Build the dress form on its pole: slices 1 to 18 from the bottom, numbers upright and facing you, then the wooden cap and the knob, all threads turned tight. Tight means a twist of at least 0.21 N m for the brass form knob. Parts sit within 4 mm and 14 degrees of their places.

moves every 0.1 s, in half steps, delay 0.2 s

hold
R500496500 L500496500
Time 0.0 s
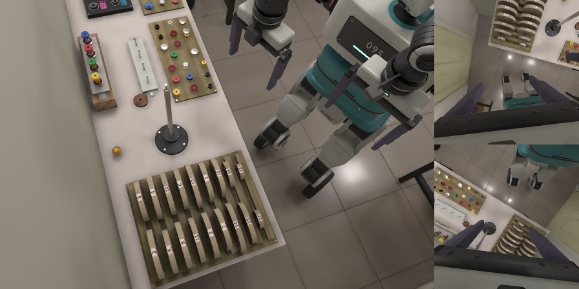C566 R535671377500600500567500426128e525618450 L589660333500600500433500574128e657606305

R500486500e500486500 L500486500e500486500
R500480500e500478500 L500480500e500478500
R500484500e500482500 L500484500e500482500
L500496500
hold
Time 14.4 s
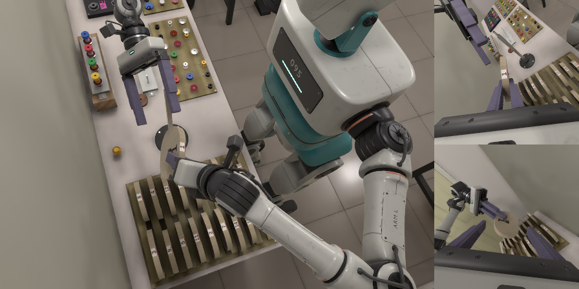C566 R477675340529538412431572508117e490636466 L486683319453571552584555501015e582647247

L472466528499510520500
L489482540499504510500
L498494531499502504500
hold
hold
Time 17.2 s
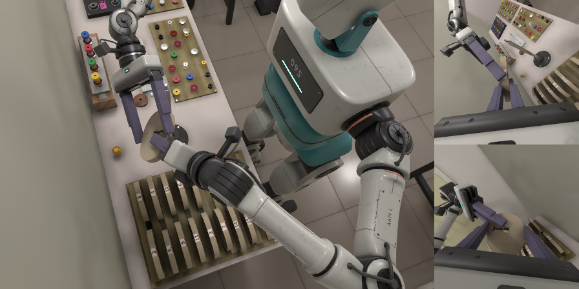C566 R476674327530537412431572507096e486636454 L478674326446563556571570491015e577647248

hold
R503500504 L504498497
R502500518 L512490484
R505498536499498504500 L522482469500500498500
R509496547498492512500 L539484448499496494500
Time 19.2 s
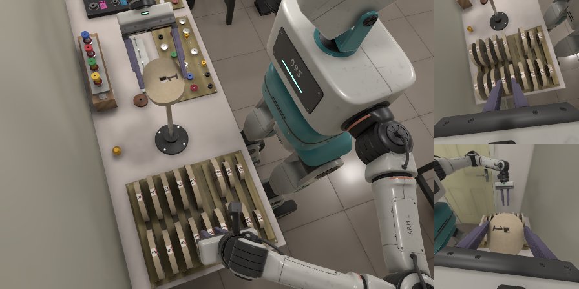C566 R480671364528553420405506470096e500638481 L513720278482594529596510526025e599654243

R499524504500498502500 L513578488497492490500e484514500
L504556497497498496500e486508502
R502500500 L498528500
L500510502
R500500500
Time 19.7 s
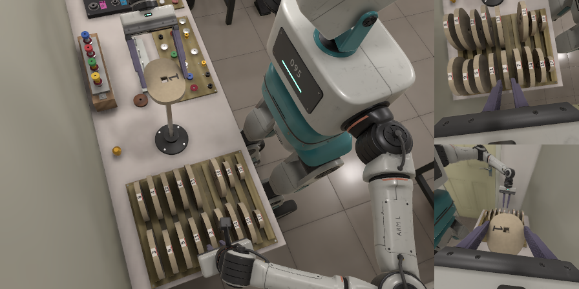C566 R480676366528555421406500467096e502641483 L517740273491596525594500533025e596658243

hold
R500502500 L500500500
R500510500498500500500 L499514504
R502522502496500499500 L499530510
R502530502 L498538512
R500532502 L496540513
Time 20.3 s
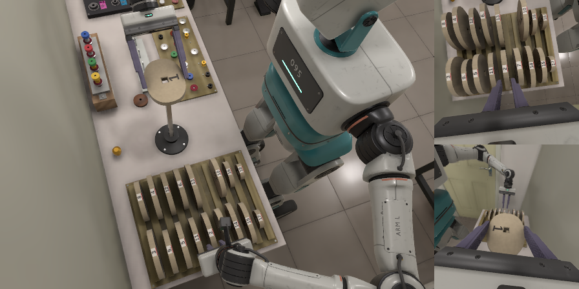C566 R480677366528554421406500467096e502641483 L517742274491596525594501533025e595659243

R498534500 L495540511
R500536500e498504498 L497536508500500500487
R500546500e498508500 L497520505
R500558500e496512499 L500506502
R498582500 L500500500
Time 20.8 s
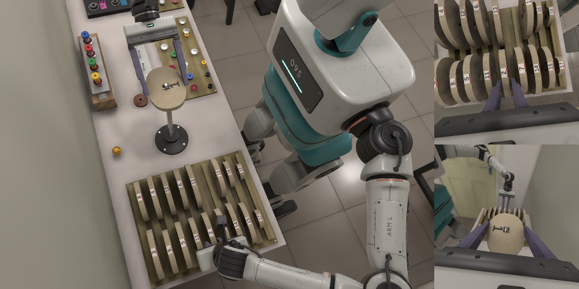C566 R480687367528553420406500467096e501645484 L516753277491596525594500533025e591663244

R500596500
R498604500 L500500500500500500495
R498604500
R498604500e484532484
R498604500e479534479
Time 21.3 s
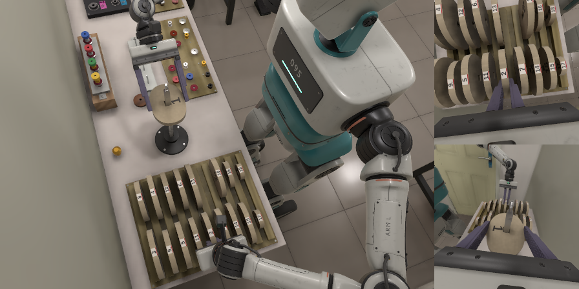C566 R480708367529553420406500467096e499651482 L516753277491596525594501533016e591663244

R498606500e483544476
R498604500e482550472
R498602500e486552474
R498598500e488550473
R498580500e493542479
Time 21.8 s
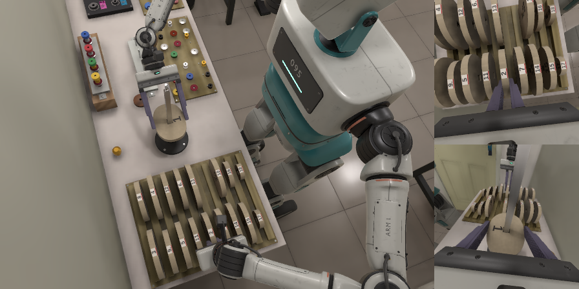C566 R480740367529553420406500466096e493665475 L516753277491596525594501533015e591663244

R498556500e496534482
R498532500e499520490
R498514500500500500521e499508496
Re497500496
hold
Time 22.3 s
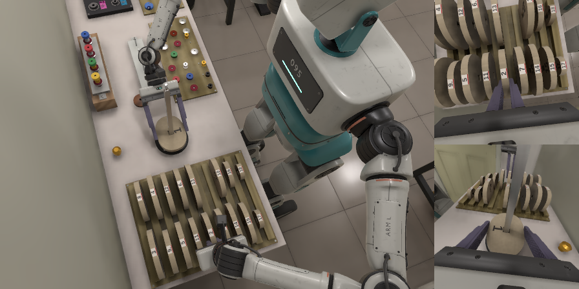C566 R480756367528553420406500467096e492673471 L516753277491596525594501533015e591663244

hold
R500500500
hold
R500498502 L500496500
R496484515 L500478500
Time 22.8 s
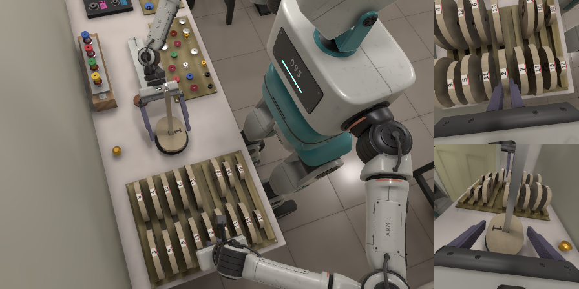C566 R480756367528553420406500467117e492673470 L516753277491596525594501533015e591663244

R492466527500502500506 L500452500
R487440538499504496500 L500424500
R485418536501504490500 L500402500
R489404508503508481500e511474521 L500390500e512462498
R497400476504514471500e501456506 L498388502e510460501
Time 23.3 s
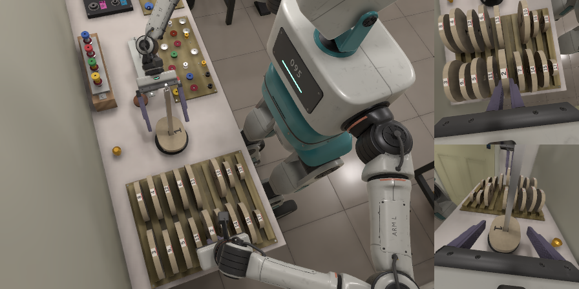C566 R478746373528552419405502469117e494669476 L516740277490596524594501533015e593660244

R502398459504518467500e491448495 L495390505500502502500
R502398453502518467500 L487394512501504506500
R504400455504516467500 L472402528498508514500
R502398455504516467500 L455414542497514525500
R502398453504518467500e494456487 L447430552496518531500
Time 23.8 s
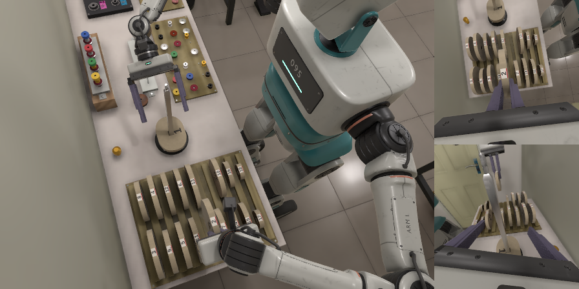C566 R477719365530547417406528483123e495657479 L514711279487596525595505531015e596651244

R502400453503518465500e494456485 L441444555498518533500
R502400453501518465500e493458481 L439450557498518533500
R502400453502518467500e496460482 L439450559497518535500
R501402451504518469500e495458478 L441448559497518535500
R501408449502516469500e494458473 L441448559497518535500
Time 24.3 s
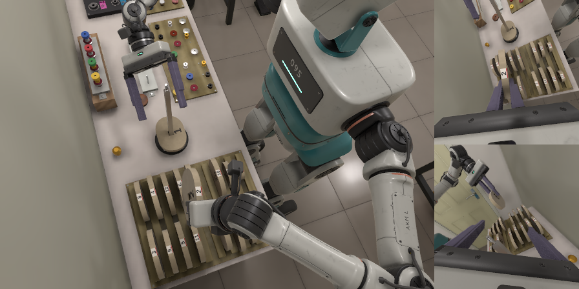C566 R478692353530541414418557499123e494645475 L499693294465590525593532515015e590646245

R497438452501510478500 L441448557497520535500
R496468456501506490500 L441450559496520533500e471488510
R496486472 L444450566498518533500e467486513
L453454571498516531500e467488513
L473468566499510520500
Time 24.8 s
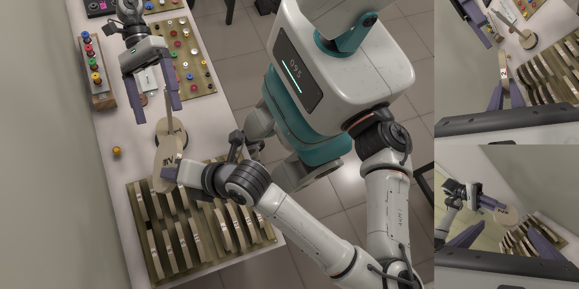C566 R478674340528538412430571508123e491636467 L483679310443577530580560497015e583643247

L489484554499504510500
L498496531
hold
hold
hold
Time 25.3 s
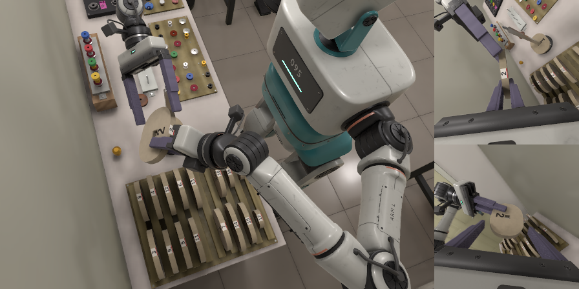C566 R477674340528537411430571508123e491635466 L478674323436569533571570492015e576640250

R498500484 L500500500
R496500468
R496502458
R496500454498498500500
R494498456
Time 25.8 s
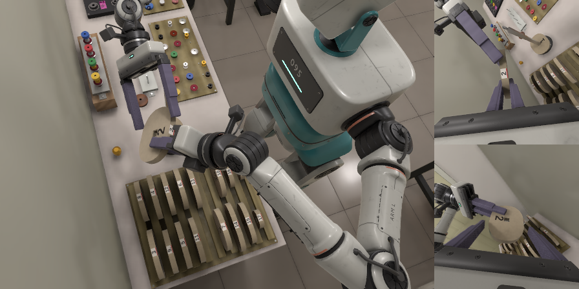C566 R477674336528537412430571508123e490635463 L478674323436569533571570492015e576640250

R495500464
R497500480
hold
R500500500
R500500500500500500476
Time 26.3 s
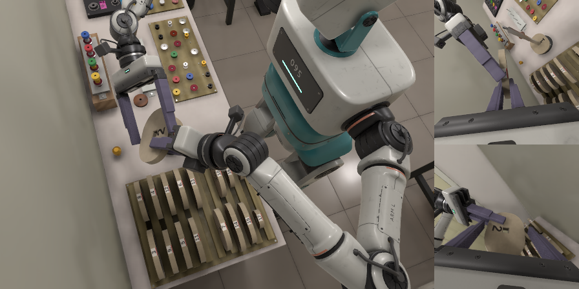C566 R476674327529537411430571507123e486636454 L478674323436569533571570492015e576640250

hold
hold
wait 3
R498500500500502500495
hold
L502498500500500500510
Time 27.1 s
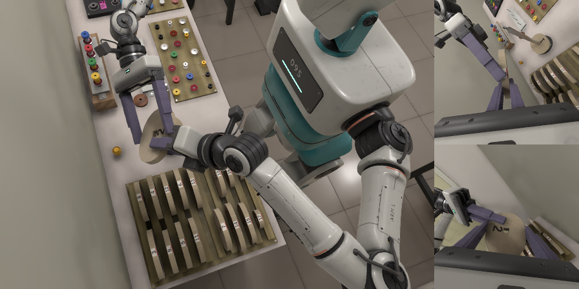C566 R476674327529536412430571507103e486636454 L478674323436569533571570492015e575640250

R498502500500500500500
hold
L500500500
R503498504 L502498498
R504498518 L513488488
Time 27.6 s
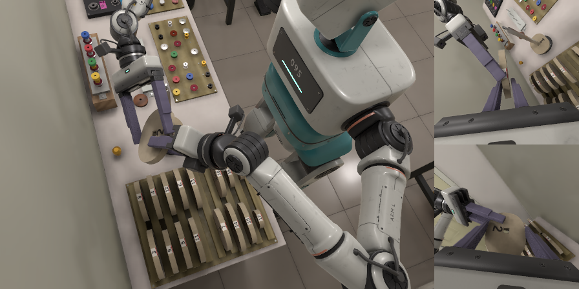C566 R476675327529536411430571507102e486636454 L478674323436569533571570492025e576640250

R505498536499498504500 L527478474
R507496548498492512500 L536484451501496494500
R507496553499488522500 L535500433502494488500
R507494550498486527500 L516534423503490479500
R506494546498484529500 L498568424502486473500
